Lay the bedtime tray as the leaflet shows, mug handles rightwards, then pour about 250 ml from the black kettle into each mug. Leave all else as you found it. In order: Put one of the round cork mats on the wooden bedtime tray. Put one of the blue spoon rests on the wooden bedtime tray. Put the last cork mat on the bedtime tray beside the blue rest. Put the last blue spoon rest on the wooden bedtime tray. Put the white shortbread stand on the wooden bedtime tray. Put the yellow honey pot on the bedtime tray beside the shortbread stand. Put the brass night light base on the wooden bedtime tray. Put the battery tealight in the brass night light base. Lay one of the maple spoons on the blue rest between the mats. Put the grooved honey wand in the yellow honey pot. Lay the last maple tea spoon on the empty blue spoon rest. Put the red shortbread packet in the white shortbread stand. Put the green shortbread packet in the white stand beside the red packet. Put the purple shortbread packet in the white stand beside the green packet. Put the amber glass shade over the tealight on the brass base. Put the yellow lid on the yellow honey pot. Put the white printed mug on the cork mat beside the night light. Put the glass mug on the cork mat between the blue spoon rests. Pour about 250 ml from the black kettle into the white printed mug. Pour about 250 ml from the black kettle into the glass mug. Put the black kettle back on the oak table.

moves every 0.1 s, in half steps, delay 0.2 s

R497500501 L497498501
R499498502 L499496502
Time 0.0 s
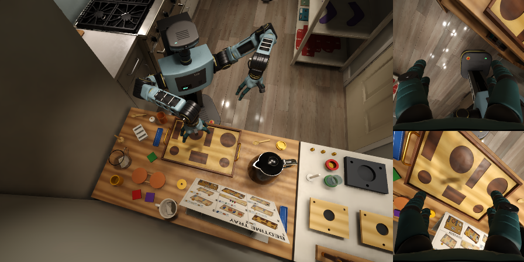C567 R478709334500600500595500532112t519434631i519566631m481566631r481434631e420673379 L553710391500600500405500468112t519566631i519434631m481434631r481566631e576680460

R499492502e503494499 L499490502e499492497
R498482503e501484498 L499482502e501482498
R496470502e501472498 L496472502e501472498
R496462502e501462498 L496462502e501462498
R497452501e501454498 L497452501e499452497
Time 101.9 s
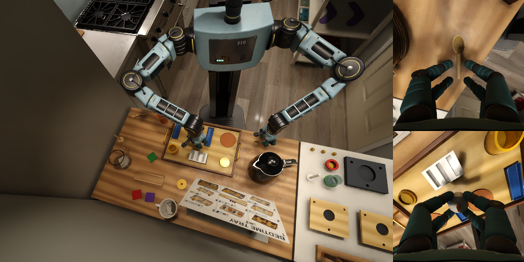C567 R485730327499600501426499568014t518485630i519515630m481515630r481485630e424651365 L574748336500600500484500599020t519518631i519482631m481482631r481518631e629650369

R634502413498472499500
R627512416498474499500
R602526434497480498500
R563542459497488498500
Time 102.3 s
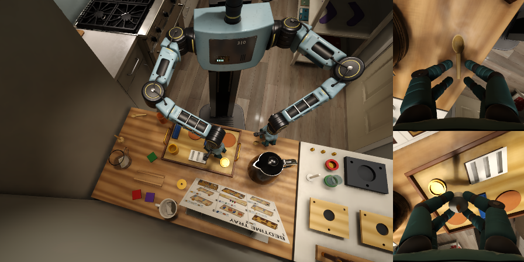C567 R505730314499600501418499557014t518485630i519515630m481515630r481485630e441653356 L574748337500600500484500599020t519519631i519482631m481482631r481518631e629650369

R529552480
R504552493
R495542497
hold
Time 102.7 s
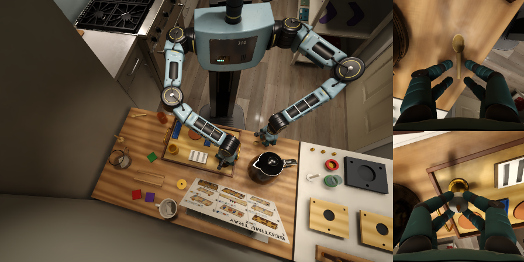C567 R516738307500600501414499551014t518485630i519515630m481515630r481485630e460659353 L575748337500600500484500599020t519519631i519482631m481482631r481518631e629650369

hold
hold
hold
hold
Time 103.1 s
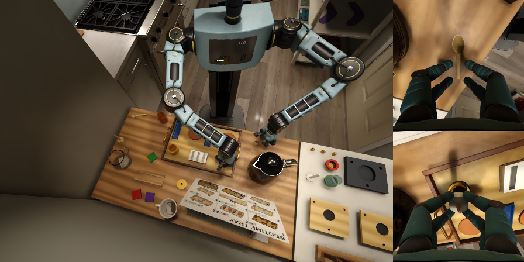C567 R516741307500600500414500551014t518485630i519515630m481515630r481485630e460661353 L574748336500600500484500599020t519519631i519482631m481482631r481518631e629650369

hold
hold
R496500502 L494498501
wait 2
R496498502
hold
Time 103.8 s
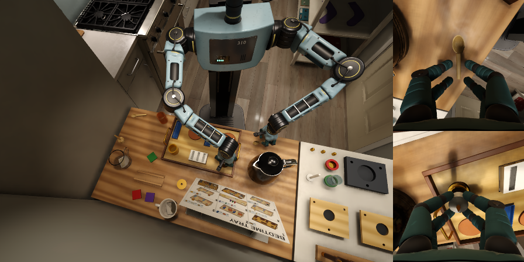C567 R516741307500600500414500551014t518485630i519515630m481515630r481485630e460661353 L574748336500600500484500599020t519519631i519482631m481482631r481518631e629650368

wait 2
R497512501 L499514502498500499500
R497524501 L497530501
R497530501 L497540501
R497528501 L496538502t500495500i500504500m500505500r500495500
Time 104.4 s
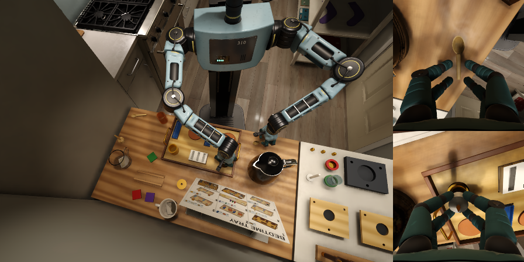C567 R515742307500600500414500551014t518485630i519515630m481515630r481485630e460661353 L574748336500600500484500599020t519519631i519482631m481482631r481518631e629650368

R497524501 L499526502
R498518503 Lt500495500i500505500m500505500r500495500
R498512503 L499504502t500495500i500505500m500505500r500495500
Lt500495500i500504500m500505500r500495500
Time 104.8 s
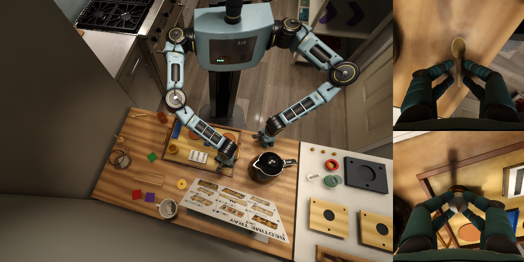C567 R515747306500600500414500551014t518485630i519515629m481515630r481485630e462664354 L574755336500600500484500599014t519514631i519485631m481485631r481514631e627654367

Lt500495500i500505500m500505500r500495500
L499500502t500498499i500503499m500503499r500497499
R499500502 Lt500495497i500509496m500510496r500491496
Lt500491495i500515492m500515492r500485492
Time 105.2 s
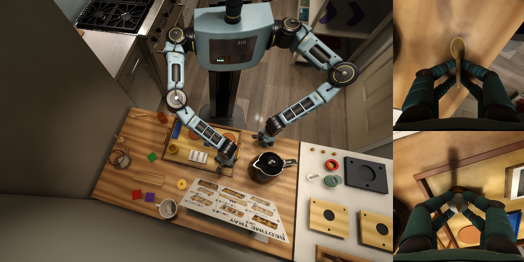C567 R515748306500600500414500551014t519485630i519515629m481515630r481485630e462665354 L574755336500600500484500599007t519511632i519488632m481488632r481511632e627654367

Lt500490495i500516492m500516492r500484492
Li500515493
Rt500503499i501494498m501494498r501507498
Rt500499500i500499500m500500499r500499500
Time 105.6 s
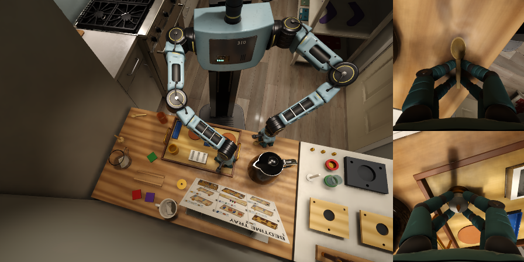C567 R515748306500600500414500551014t519485630i519515629m481515630r481485630e462665354 L574755336500600500484500599005t519510630i519489630m481489631r481510631e627654367

R499498502t500498500i500502500m500502500r500498500
R499496502t500496500i500504500m500504500r500496500
R498484503 L496486502
R498466503 L492464505
R489442507t500498500i500502500m500502500r500498500 L470442510
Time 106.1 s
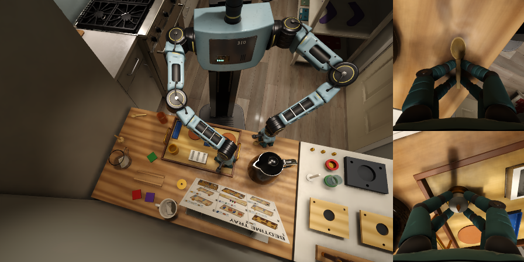C567 R515748306500600500414500551020t519481630i519518630m481518630r481482630e462664354 L574755336500600500484500599005t519510630i519489630m481489631r481510631e627654367

R475424510t500498501i500503501m500503501r500497501 L435430521
R447412517t500500501i500499500m500499500r500501500 L404438537500486500500
R414412525t500504500i500493499m500493499r500507499 L382454554500458500500
R386424533500502500500t500501500i500499500m500498500r500502500 L370474566500434500500
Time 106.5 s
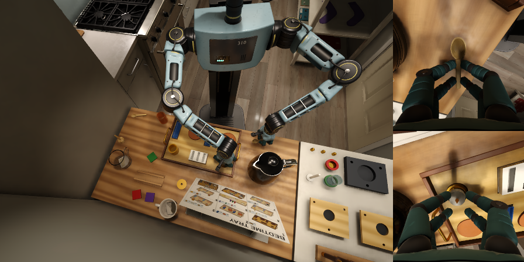C567 R514740307500600500414500551025t519479630i519520630m481520630r481480630e457660353 L570748337500600499483501599005t519510630i519489630m481489631r481510631e627651367

R365442539502508501500t500505498i500493498m500493498r500507498e373456542 L363486570500422500500e406526451
R353464543502514501500t500499500i500503501m500504501r500497501 L355492563500420500500e391532452
R349480546503516499500t500498501m500504501 L349494550500422500500e376536457
R347492546503518499500 L343496530499424502500e366538466
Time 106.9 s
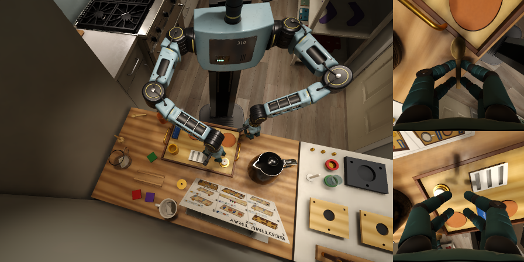C567 R498728311500600499414501552019t519482630i519517630m481516630r481484630e439652357 L550742346500600499456501590005t519510630i519489630m481489631r481510631e616652359

R347496546502518501500 L340496512499428502500
R347498546502518501500 L341496498499432502500
R347498546502518501500 L346496490501436503500
R347500546502518501500 L365500487498442503500
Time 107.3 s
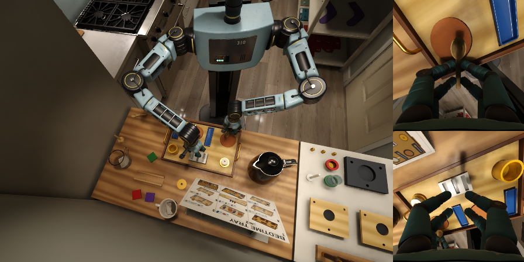C567 R470725318501600499421501561023t519480631i519519631m481520631r481481631e415649373 L521741352501600500419501559005t519510630i519489630m481489631r481510631e588659352

R348500547502518501500 L392508488498452503500
R350500548502518501500 L428518491498466503500
R351498547501518503500 L460528492
R351498547501516503500 L484530495
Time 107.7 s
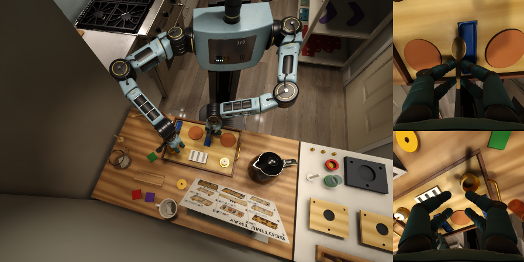C567 R445725325501600499427501568023t519480631i519520631m481520631r481481631e403648390 L499742350501600500405501531005t519510630i519489630m481489631r481510631e570664355

R351498544501516503500
R349498546502516501500
R349498546502516501500 L500502500
R349498546502516501500
